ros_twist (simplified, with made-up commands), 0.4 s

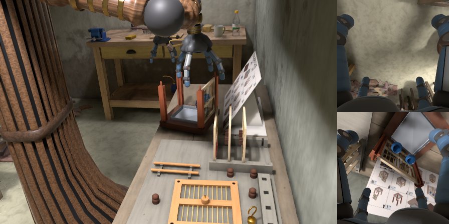R 606 74 258, 9 -5 -99, 50 87 1, 187, tips 0 -101 179, 105 0 179, 0 105 179, -104 0 179. L 366 939 105, 0 0 -100, 67 -74 0, 195, tips 0 110 179, 110 0 179, 0 -110 179, -110 0 179. Camera 584 -1123 673, -9 89 -44, 100 7 -7

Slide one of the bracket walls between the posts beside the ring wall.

right_twist: {linear: {x: 0.045, y: -0.112, z: 0.014}, angular: {x: 0.04, y: 0.03, z: -0.16}}
right_gripper: {position: 0.159}
right_thumb: {thumb_x: 0.000, thumb_y: 0.015, thumb_z: 0.001}
right_index: {index_x: -0.040, index_y: 0.000, index_z: 0.001}
right_middle: {middle_x: 0.000, middle_y: -0.036, middle_z: 0.001}
right_ring: {ring_x: 0.039, ring_y: 0.000, ring_z: 0.001}
left_twist: {linear: {x: 0.000, y: -0.001, z: 0.001}, angular: {x: 0.00, y: 0.00, z: 0.00}}
left_gripper: {position: 0.195}
left_thumb: {thumb_x: 0.000, thumb_y: 0.000, thumb_z: 0.000}
left_index: {index_x: 0.000, index_y: 0.000, index_z: 0.000}
left_middle: {middle_x: 0.000, middle_y: 0.000, middle_z: 0.000}
left_ring: {ring_x: 0.000, ring_y: 0.000, ring_z: 0.000}
